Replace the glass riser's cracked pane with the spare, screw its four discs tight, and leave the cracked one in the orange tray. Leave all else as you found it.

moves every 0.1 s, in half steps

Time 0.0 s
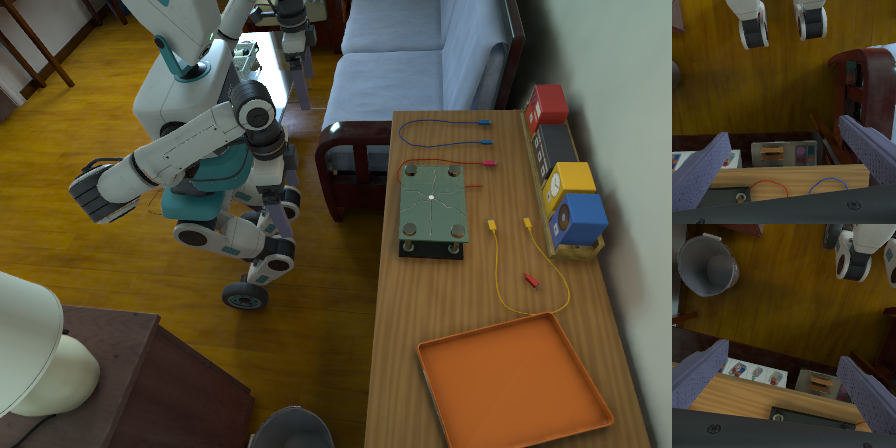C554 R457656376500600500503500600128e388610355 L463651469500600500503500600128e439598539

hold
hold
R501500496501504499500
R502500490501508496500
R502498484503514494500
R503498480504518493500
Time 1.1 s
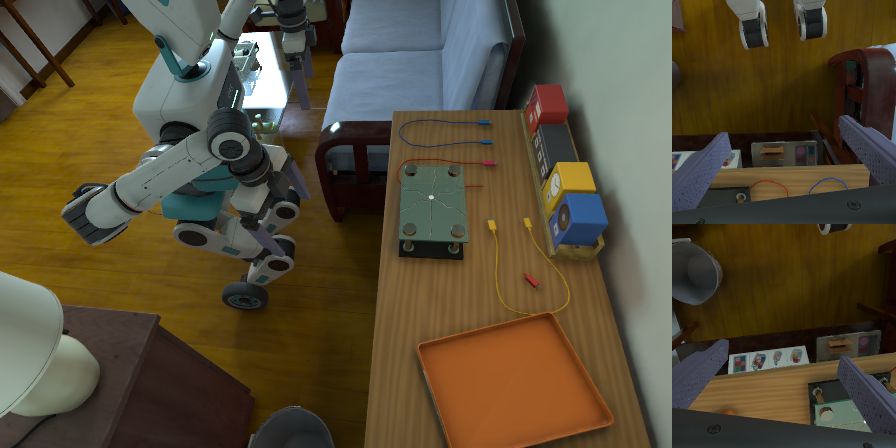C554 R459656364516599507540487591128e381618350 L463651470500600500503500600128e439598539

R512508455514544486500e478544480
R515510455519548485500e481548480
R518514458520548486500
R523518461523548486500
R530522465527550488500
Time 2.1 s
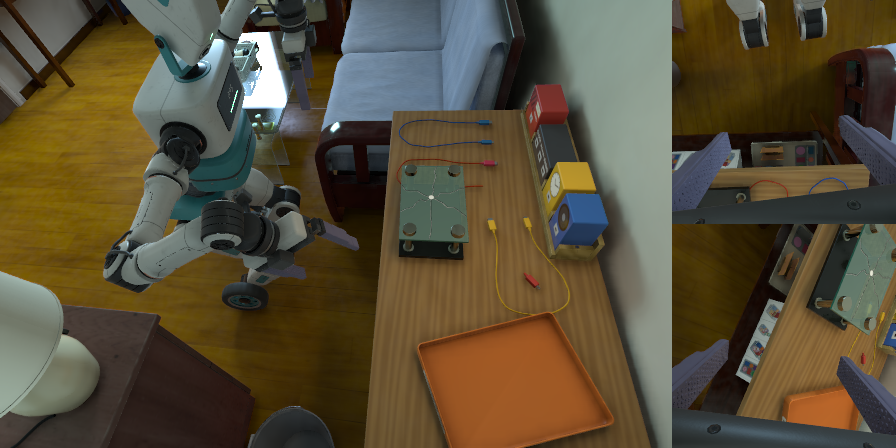C554 R479667349549584523585448509128e382649342 L463651469500600500503500600128e439598539

R580508520533540493500e555550502 Le500498500
R586500531533538496500e562536504
R591488543531536495500e568526510
R592480552527532496500e569516514
R584480561523526500500e573504518
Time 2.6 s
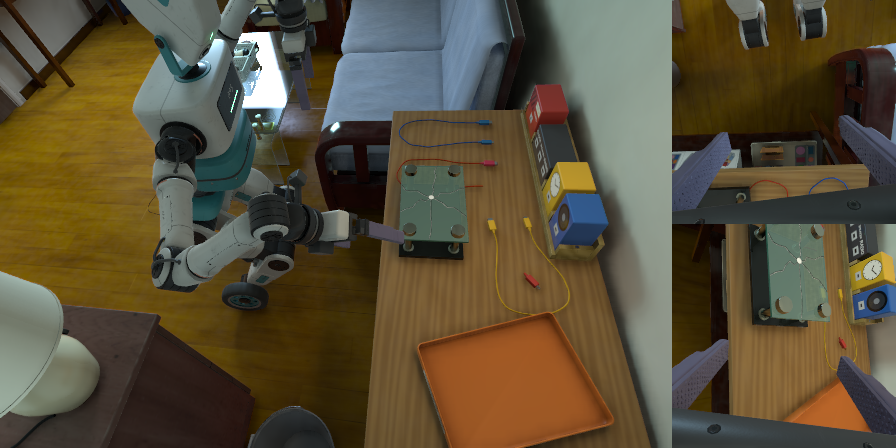C554 R503665360560575527579449466128e400659344 L463651469500600500503500600128e439598539

R568488565514520506500e566494520
R548504562501514513500e558482519
R532512550490510515500e548472518
R521512541484508515500e541466519 Le501498501
R516510534483508514500e535462519
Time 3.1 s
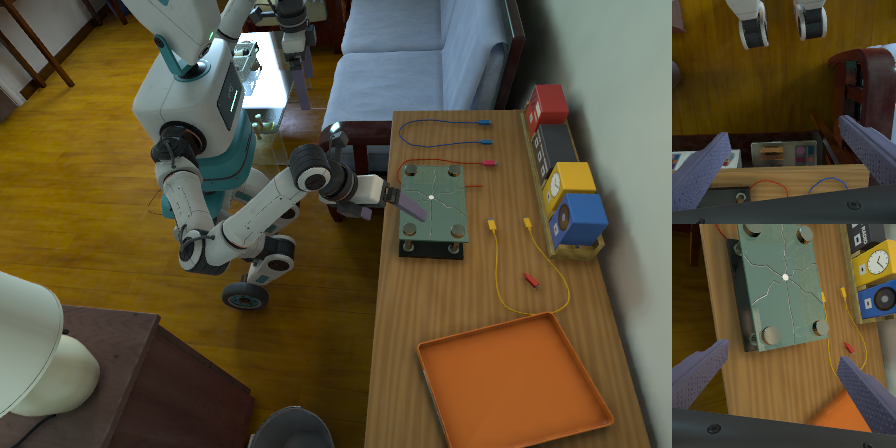C554 R513666374553583517581457459128e416653350 L463651469500600500503500600128e439597539

R514504526480510514500e534458520
R510496516479512512500e528454520
R506490509477514508500e525454520
R504484501476514507500e519456520
R503478494474516505500e519452523
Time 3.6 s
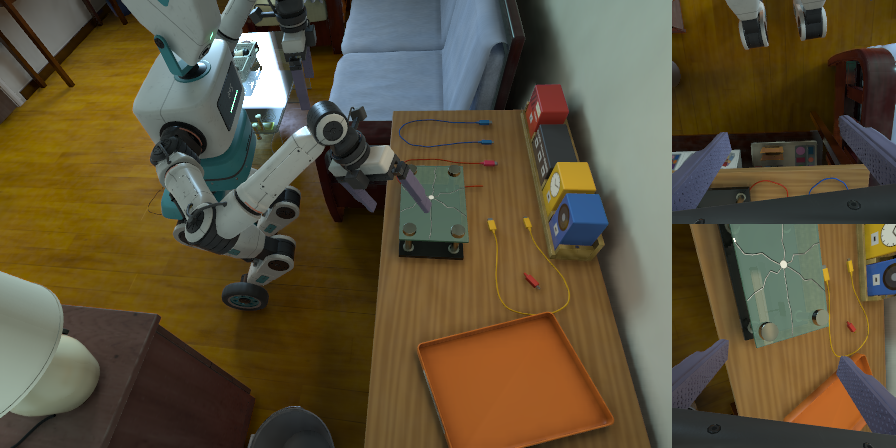C554 R516664377546589492579456458128e424641355 L463651469500600500503500600128e439598539

R502474487474518502500e512450521
R499470482475518500500e508452520
R496466479477516500500e504456518
R495466477479516498500e500458517
R493466476480516497500e498460516
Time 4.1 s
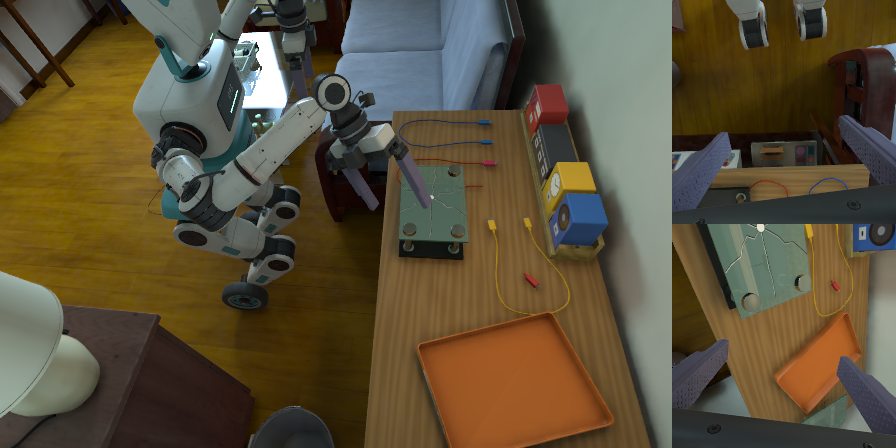C554 R515655371542584466572446456128e425628361 L463651470500600500503500600128e439598539

R493464476482516495500e497464514
R492466477485516495500e496468513
R493470479486514497500e496474513
R493474481487510496500e496478510
R495478486490508496500e496482507
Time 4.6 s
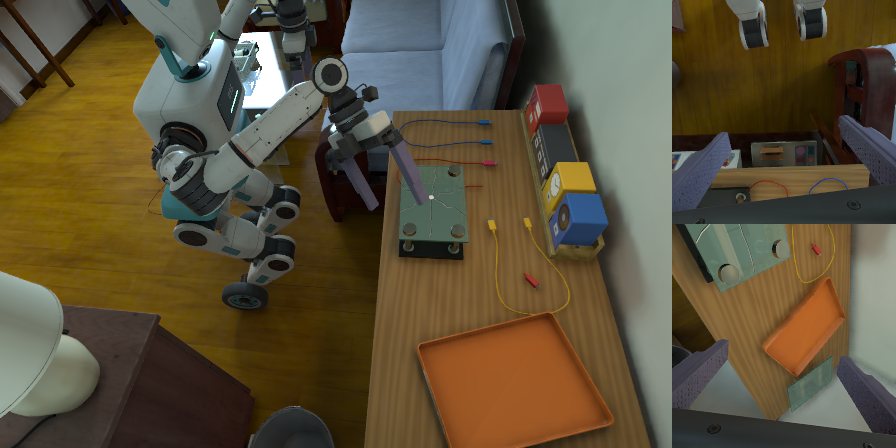C554 R513647366540577451565438456128e424620364 L463651470500600500503500600128e439598539

R495484489493506498500e497486506
R496490493496504499500
R499496496497502500500
hold
hold
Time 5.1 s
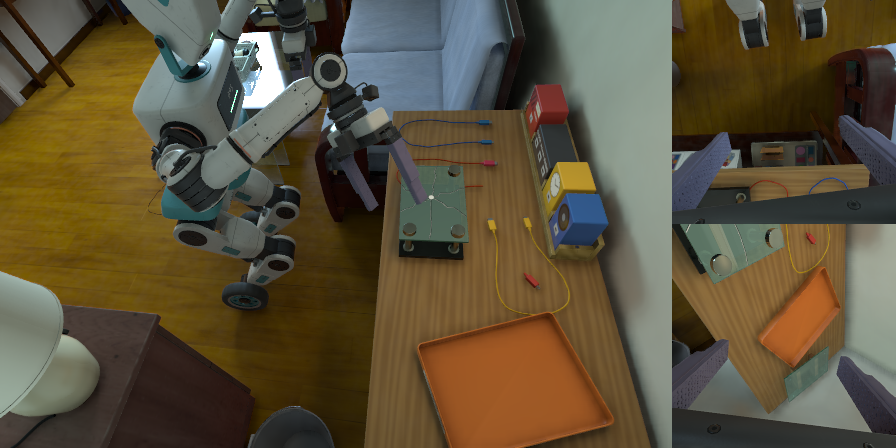C554 R512645364539575446563435456128e424618365 L463651469500600500503500600128e439598539

hold
R500496500 L500496500
R500486500e500484500 L500484500e500486500
R499470501e499468499 L500470500e500468500
R499454501e500456500 L500456500e500458500
R500446500e500454503 L500448500e497456497
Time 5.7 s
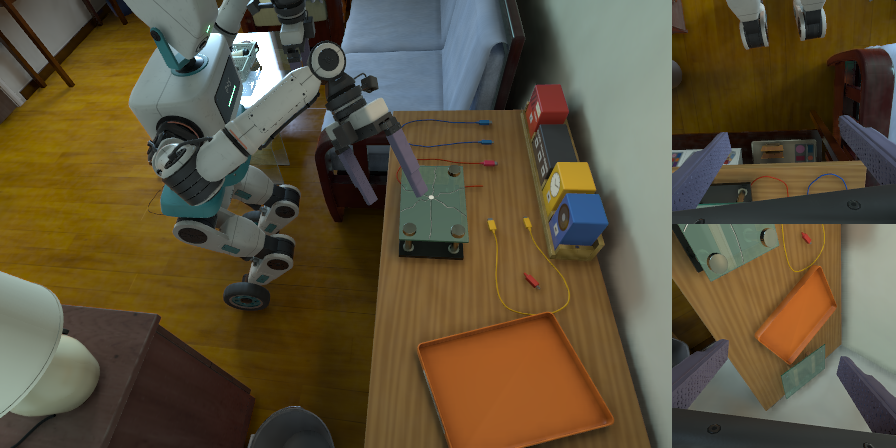C554 R512640364539575446563435456128e424612365 L463646470500600500503500600128e439592539

R501452501e500456503 L500452500e499458499
R500458500e500458500 L500458500e500458500
R500460500e499458499 L500460500e500458500
R500460500e499460499 L500460500e500458500
R500460500e500460500 L500460500e500460500
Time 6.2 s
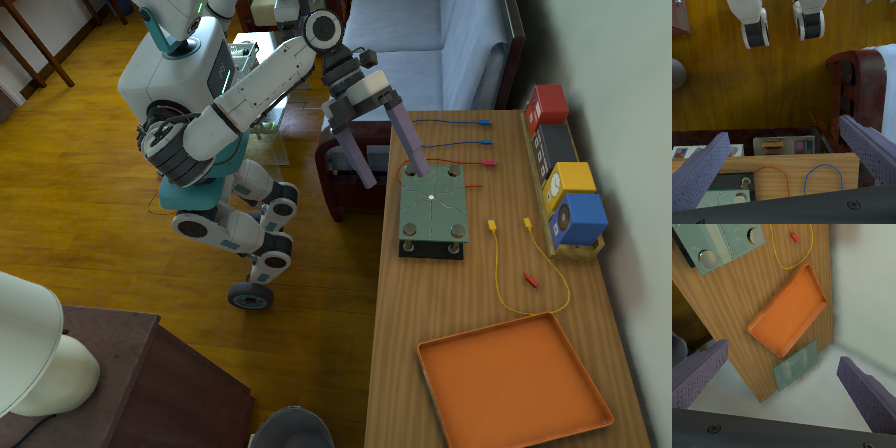C554 R512626364540575446563435456128e424600365 L463632469500600500503500600128e439580539

R500462500e500460500 L500462500e500460500
R500470500e499464496 L500470500e503462503
R500484500e499478496 L500486500e503474503
hold
L500500500
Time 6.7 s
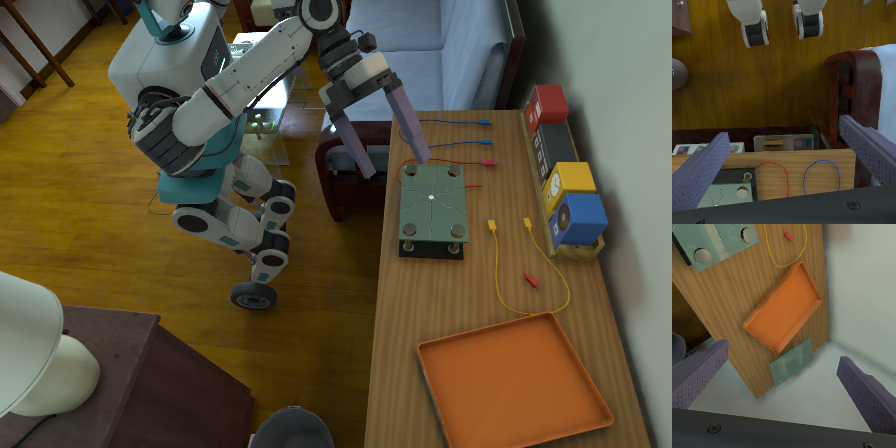C554 R512620364540575446563435456128e424593365 L463626470500600500503500600128e439572539

hold
hold
R498508518507508496460 L498506507500502500460
R496520542514518492460 L501514516500504500460
R495532569523528489460 L501522527500506500460
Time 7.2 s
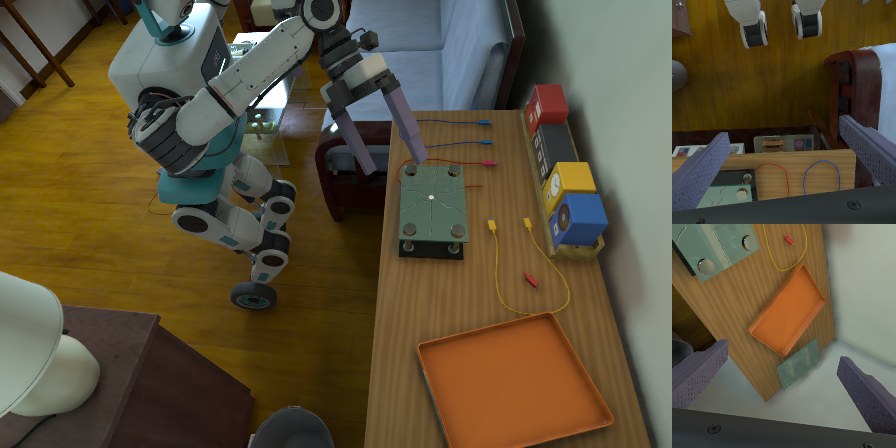C554 R512622368538576448557436449128e425593366 L463628471500600500505500600123e439573541

R493542588531536486500 L499530534500508500460
R491546597533542485460 L499536540500510500460
R491548600533546485460e533498535 L498542544500510500460
R491548603533548488460e528486540 L499544548500510500460
R491548603533548488470e529490542 L498544549500512500472
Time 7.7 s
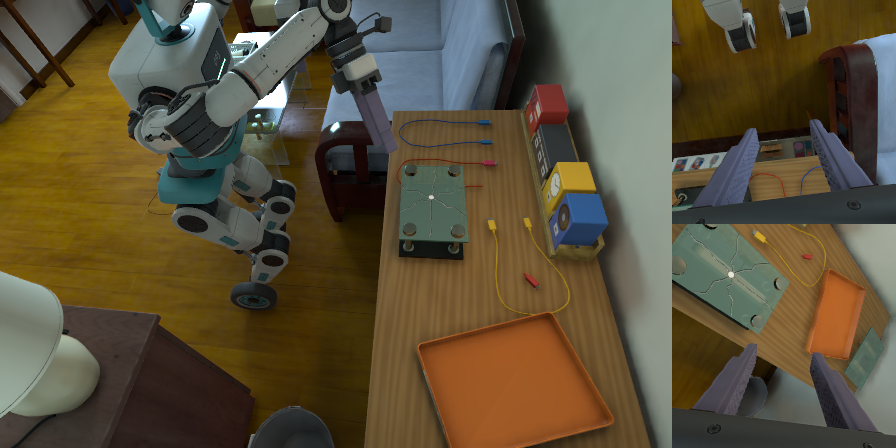C554 R510633392531585457526449418063e434593374 L463637481500600500513500599061e441577554

R490548602531550489500e532500542 L498544549500512500500
R490548602530550491500 L499546548501510501500
R491546603530550491500 L499544548501510501500
R490548602528552492500 L498544549500512500500
R490546602528552495500 L498544549500512500500e494522548
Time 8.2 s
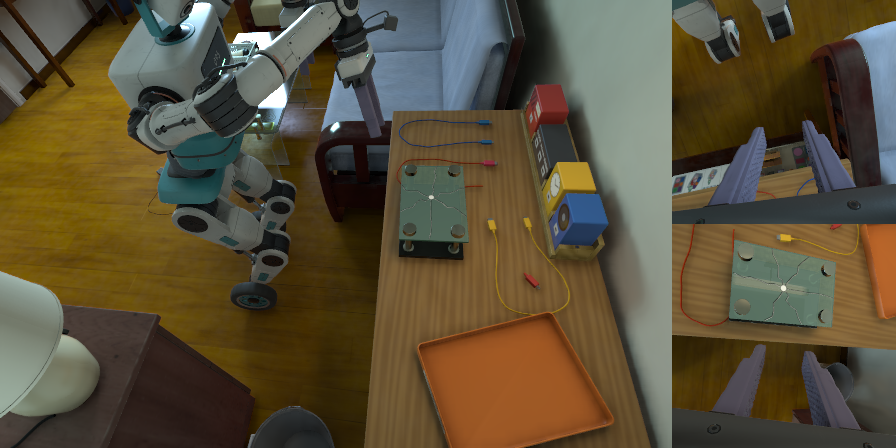C554 R507648423521593470475476406044e443595387 L463650495500600500524500597044e442584568

R491546603527552496500 L498546549500512500500e491522545
R491548600526554498500 L499544548500512500500e492526544
R490546602524554499500 L499544548500510500500e492528544
R491546603523554500500 L499544548500510500500e491528542
R490546602521554502500 L499546548500512500500
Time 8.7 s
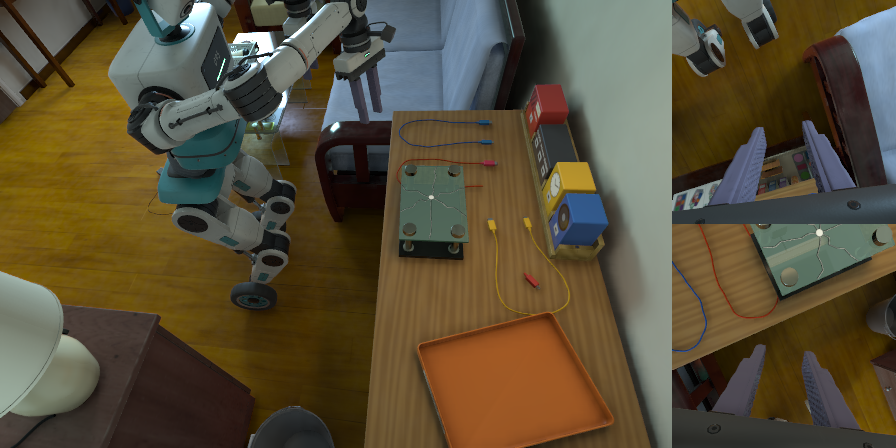C554 R504660451511598484431496427044e451600402 L462663509500600499535501594044e439591581

R490546602520554503500 L498542547501512499500
R491544600518554505500 L498540544503510500500
R491542595517552506500 L499532537501508501500
R493538585514546506500 L500526528500506500500
R495528561510534504500 L500518520500504500500
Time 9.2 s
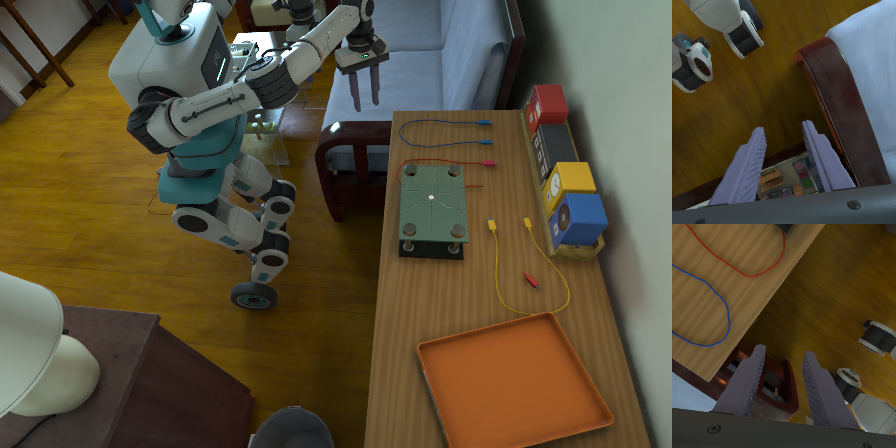C554 R502672477501600496405500468044e456607419 L462673520500600500543500590044e436598590

R495516538508522503500 L501512513500502500500
R498506516 L500506506
R501502504
hold
hold
hold
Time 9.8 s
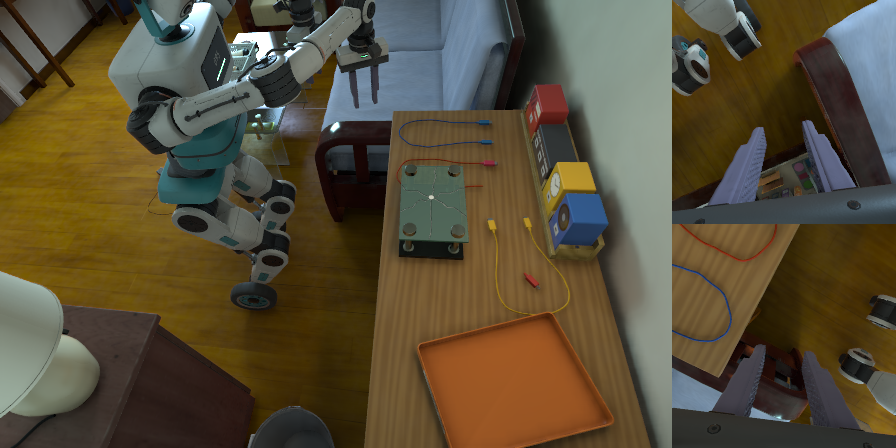C554 R501674482500600500403500477044e457609421 L462674521500600500544500590044e435600591

B500500496
B500500488
B500500478
R500500497 B500500470
L501500499500502500500 B500500462
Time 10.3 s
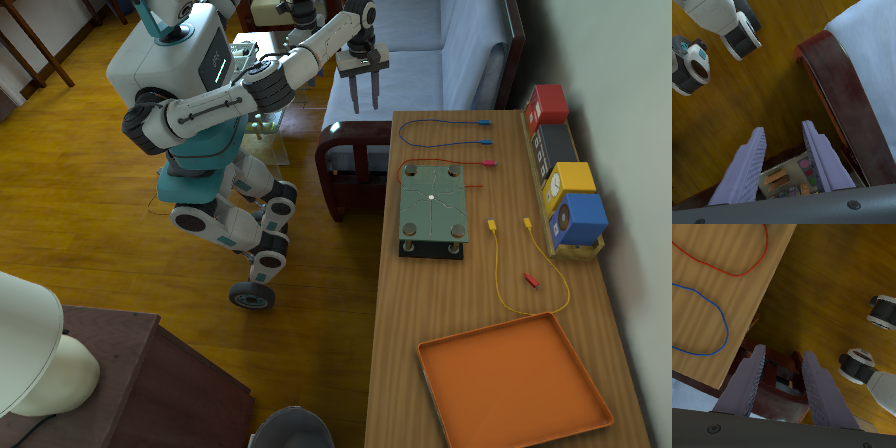C554 R501674476500600500402500482044e453609416 L464674517500600500548500588044e442600587

B500500454
B500500447
R500500497500502500500 B500500441
L499500499 B500500435
B500500430
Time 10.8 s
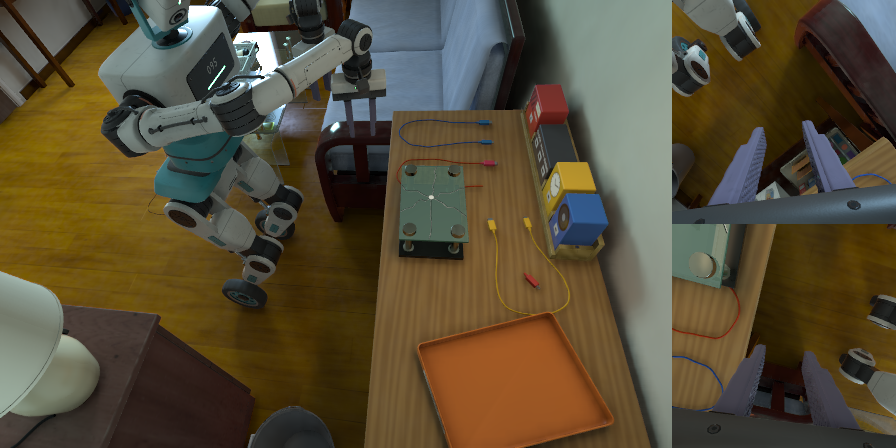C554 R498675450500600500400500502044e438609400 L469674498500600500565500576044e463600570

B500500425
B500500422
B500500420
B500500419
B500500419
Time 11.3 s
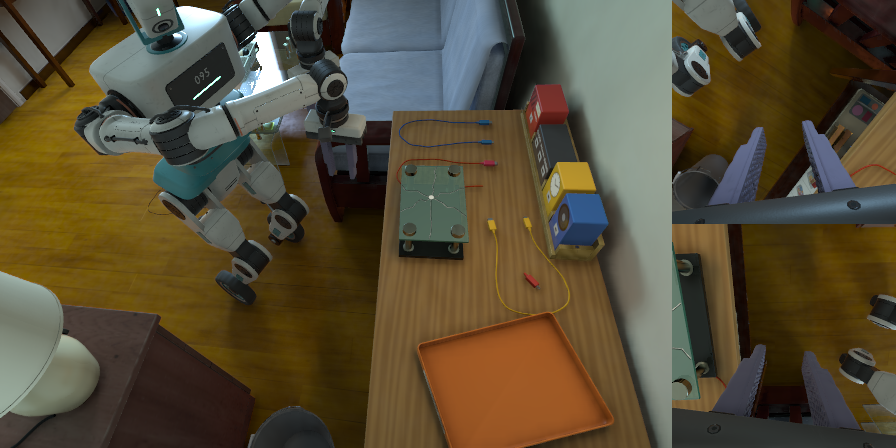C554 R482674411500600500406500534044e412609384 L470674466500600500586500552044e485600539

B500500419
B500500421
B500500423
B500500426
B500500431
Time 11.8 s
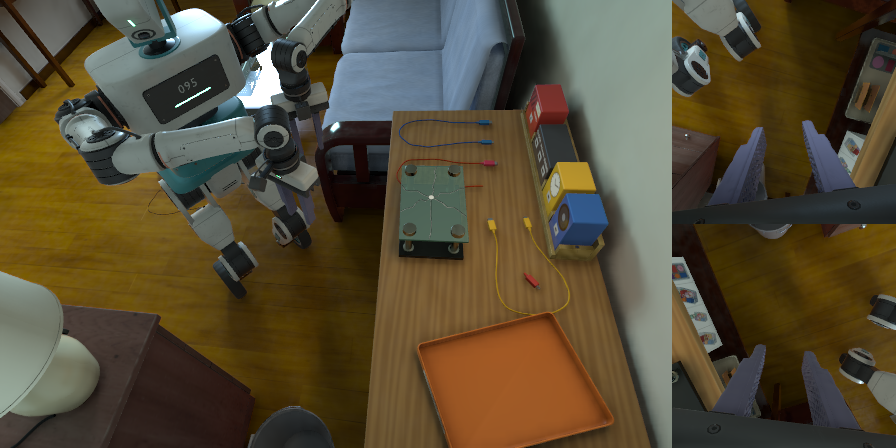C554 R459675384500600500418500558044e381609376 L462674440500600500596500527044e498600503

B500500436
B500500442
B500500449
B500500456
R501498501 B500500464
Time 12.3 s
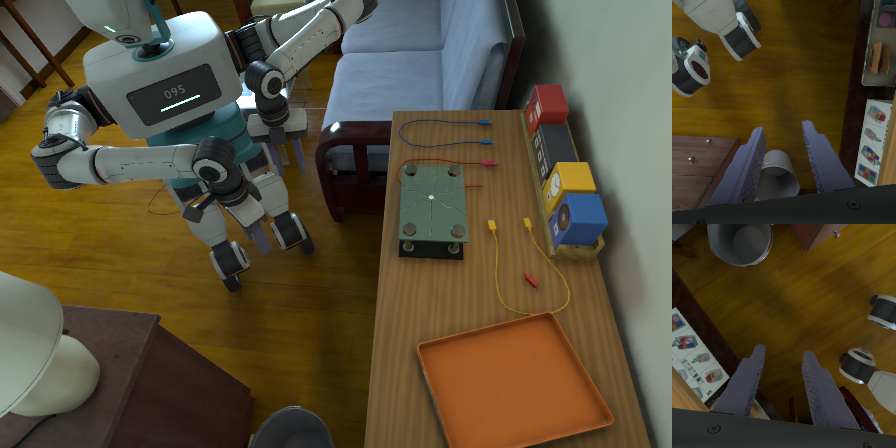C554 R436675367500600500433500575044e359609376 L451674420500600500600500505044e500600475

B500500472
R501500501 B500500481
L501500501 B500500489
R503500500 B502500499
B507500510
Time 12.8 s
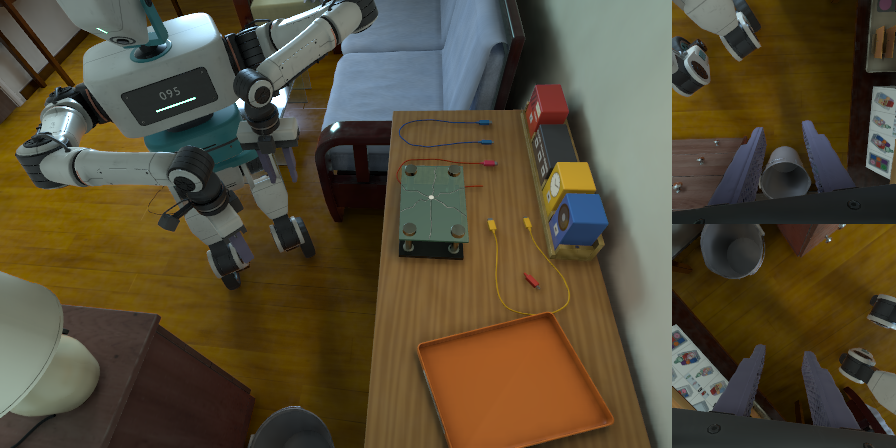C554 R427674362500600500440500580044e353609377 L446674414500600500600500497044e499600467

B515500521
R503502500500498500500 L503500500500498500500 B524501532
B532501542
B539502552
B544502560
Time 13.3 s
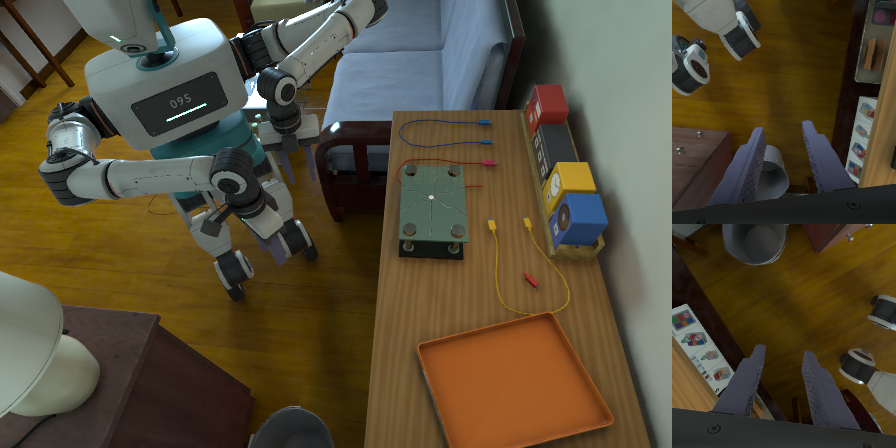C554 R449674358500600500429500570044e374609363 L461674413500600500599500511044e506600472

B549503567
R501500501 B553504572
B556504576
L501502501 B557504578
B557504578
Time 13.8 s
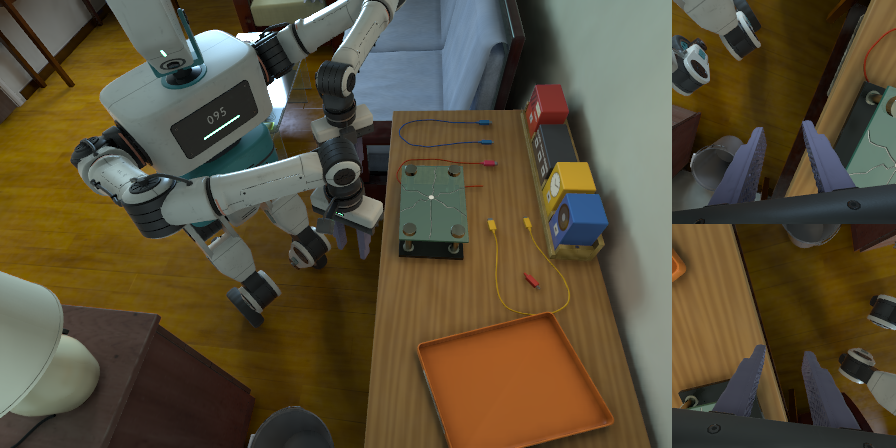C554 R494674359500600500412500548044e420609344 L491674415500600500593500538044e518600485

R501500501 B556504576
B553504572
B549503567
B544503561
R497500500 B539502553
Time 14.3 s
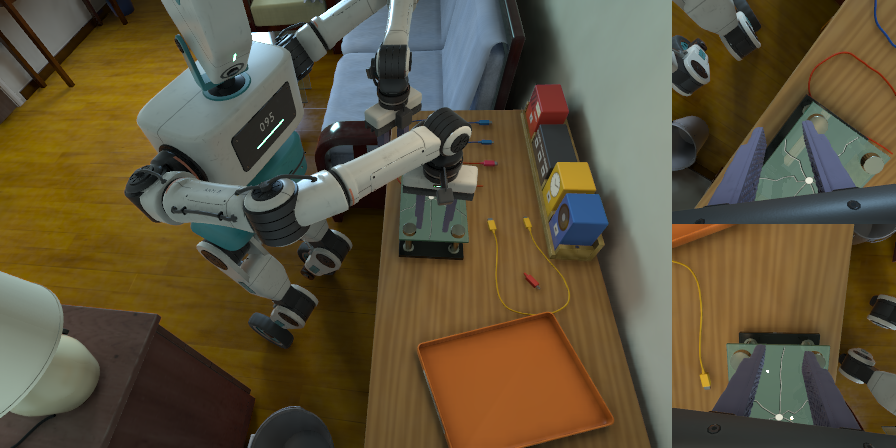C554 R536674372500600500403500523044e469609338 L518674424500600500579500561044e526600499

R499500499 B532501543
B524501533
L499498499 B516500522
R497498500 B508500510
hold
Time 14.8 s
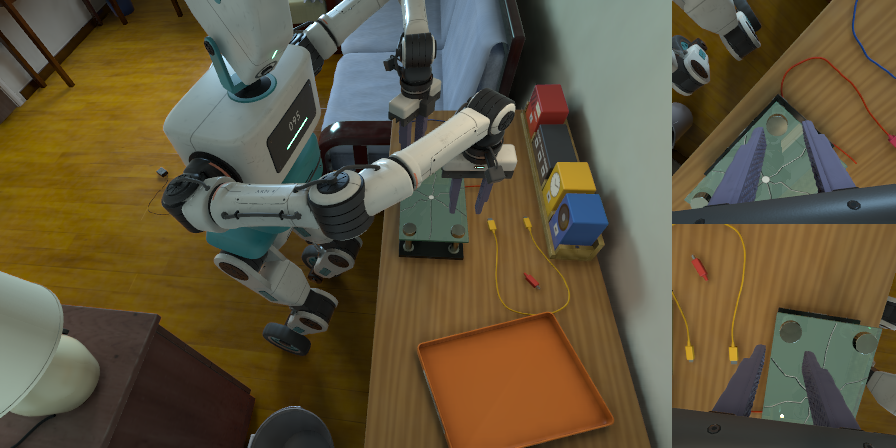C554 R552675380500600500401500512044e489609338 L529674430500600500572500569044e528600505

L499500499
hold
R501500499
hold
hold
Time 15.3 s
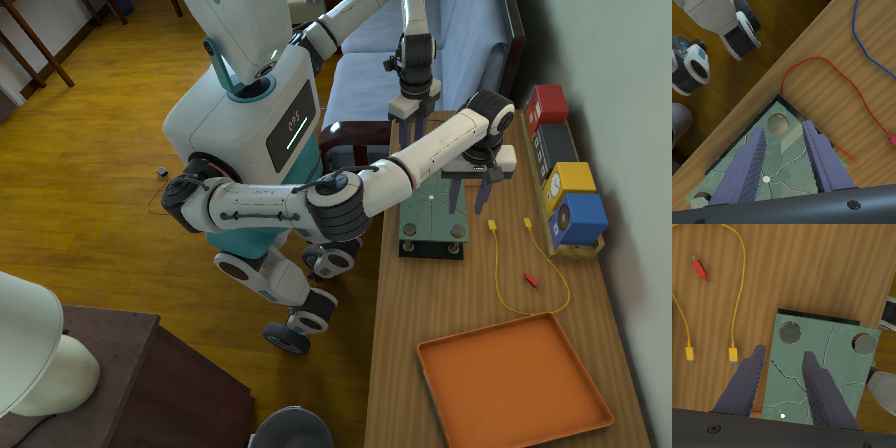C554 R552674380500600500401500512044e489609338 L529674430500600500572500569044e528600505

hold
R494520491500498500500 L499520493500504500500
R490540484500496500500 L497538486500508500500
R489544480 L497542483500510500500
R490536484500498500500 L499536487500508500500
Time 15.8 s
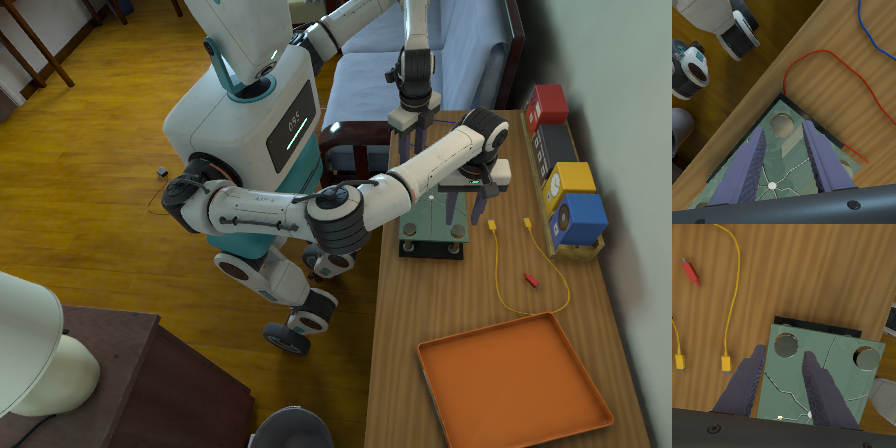C554 R550682376500600500401500510044e488612334 L528682427500600500576500565044e530602502

R494520491 L497522494
L500506497500502500500
R500500500
hold
R500502500 L500502500
R500514500 L500514500
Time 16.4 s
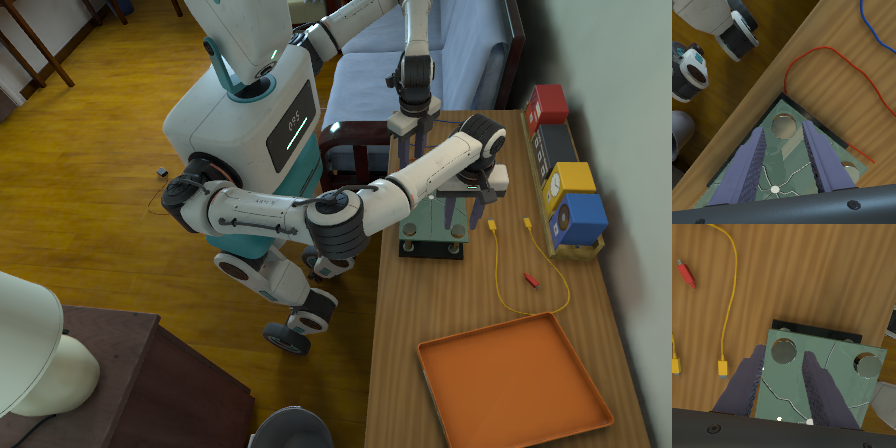C554 R550684376500600500400500510044e488613333 L528684427500600500577500564044e531603501

R501528501 L500528500
R501532501 L500532500
R500526500 L500526500499500499500
R500516500 L500516500e500500500
hold
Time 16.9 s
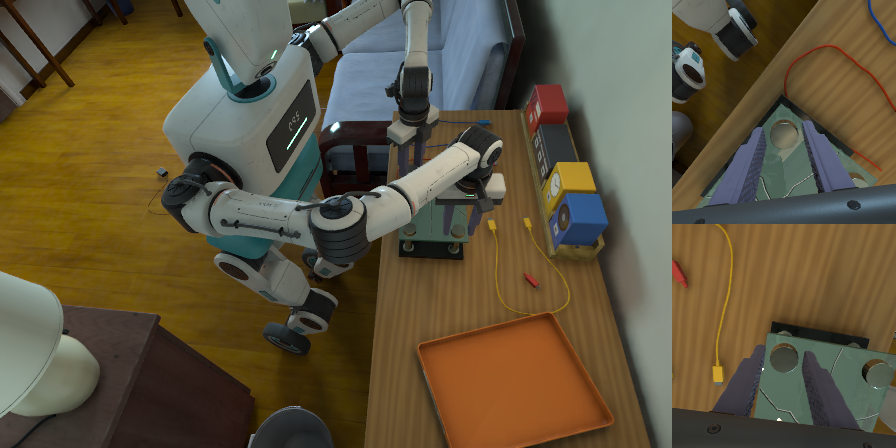C554 R550690376500600500401500510044e489616332 L528690427500600500577500564044e532606500

hold
hold
R500500500500500500460 L500500500500500500460
R500500500501500501460 L500500500500500500460
R500500500501500501460 L500500500500500500460
hold
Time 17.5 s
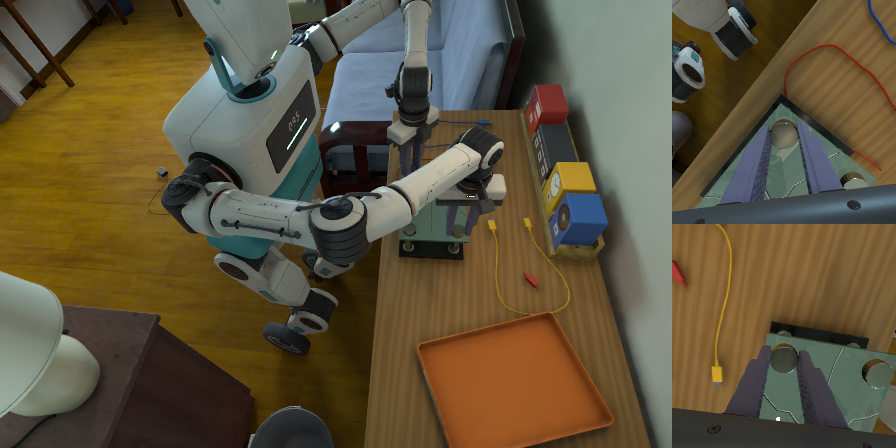C554 R550690376499600501401499510031e489617333 L528690427500600500577500564031e532605500

R500500500499500499490 L500500500500500500490
R500500500499500499490 L500500500500500500490
R500500500500500500490 L500500500500492500490
L500500500500456500500
L500500500500416500500
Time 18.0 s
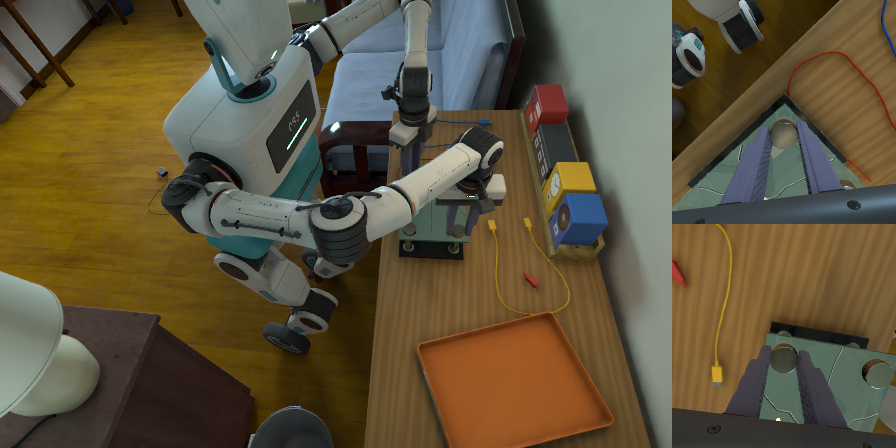C554 R550690376499600500400499510031e489617333 L528690427500600500567500574031e532605500

L500500500500398500500e497486497
R500500500500492500500 L500500500500394500500
R500500500500454500500 L500500500499394501500e494484497
R500500500500414500500 L500500500499394501500
R500500500500398500500 L500500500500394500500
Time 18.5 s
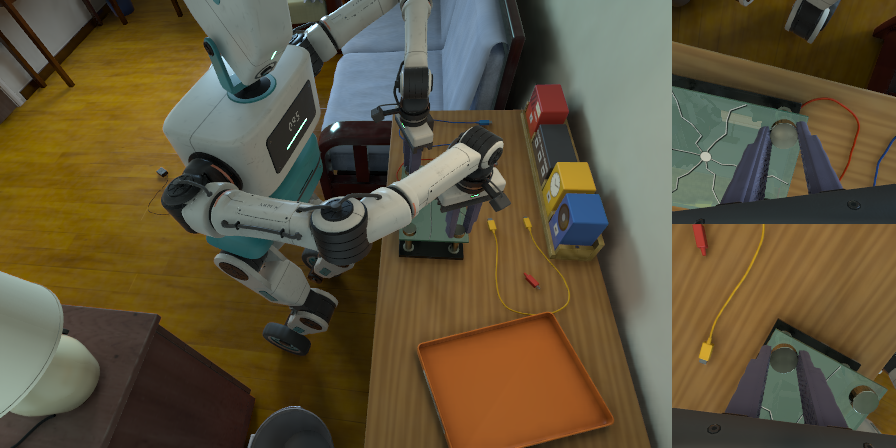C554 R550690376499600500403499477031e489617333 L528690427500600500476500597031e531601499

R500500500500394500500 L500500500500394500500e496486499
R500500500500394500500 L500498500499394499500
R500500500500394500500 L500498500499394499500
R500500500500394500500 L500498500499394499500e494482497
R500500500500392500500 L500498500499394499500
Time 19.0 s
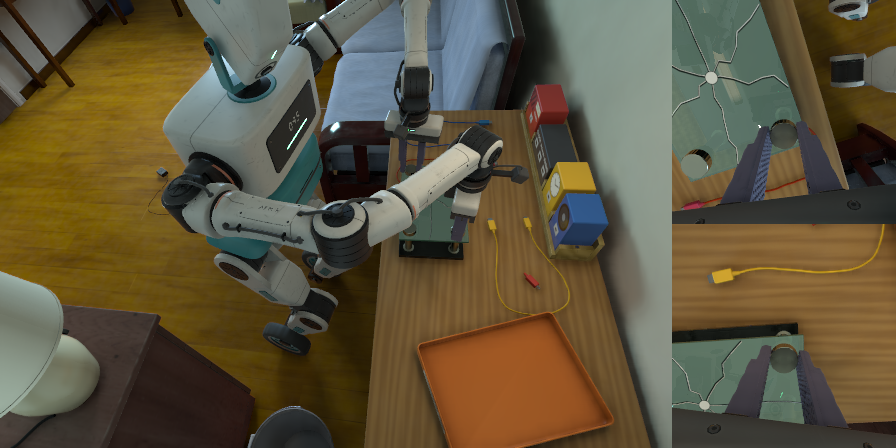C554 R550690376500600500466500406031e489619332 L528690427500600501405500533031e530598498

R500500500500392500500 L500498500499394499500e492480494
R501500501500394500500 L500498500499394499500
R501500501500394500500 L500498500499394499500
R501500501500394500500 L500498500499394499500e492480491
R501500501500392500500 L500498500500394500500e497494497
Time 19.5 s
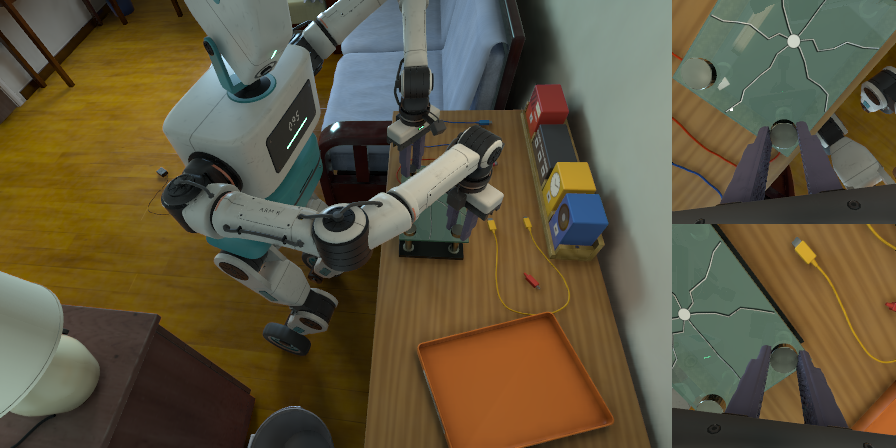C554 R550690376500600500569500427031e489621332 L528690427500600500428500431031e528593496

R501500501500392500500 L500498500500394500500
R501500501500394500500 L500498500500394500500
R501500501500394500500 L500498500500394500500e501504501
R501498501500394500500 L500498500500394500500
R501498501500392500500 L500498500500394500500
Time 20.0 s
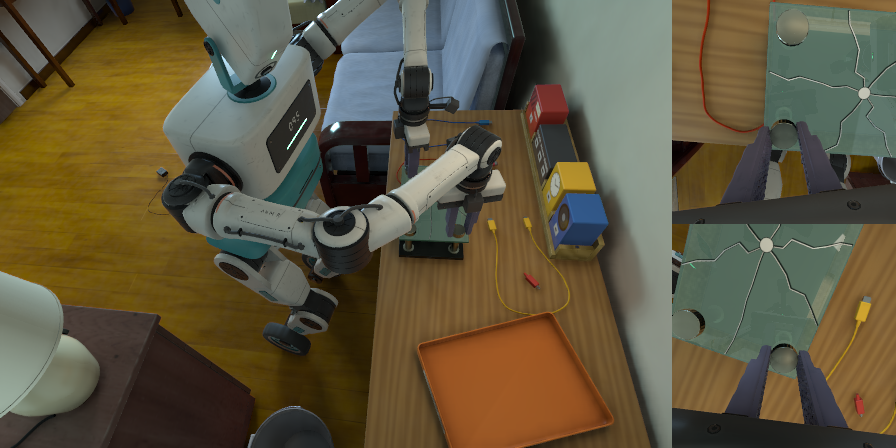C554 R550690376500600500598500519031e489622331 L528690427500600500519500402031e528593496

R501498501500392500500 L500498500500394500500e501502501
R501498501500394500500 L500498500500394500500
R501498501500394500500 L501498501500394500500
R500498500500394500500 L500498500500402500500
R500498500500394500500 L501498501500438500500
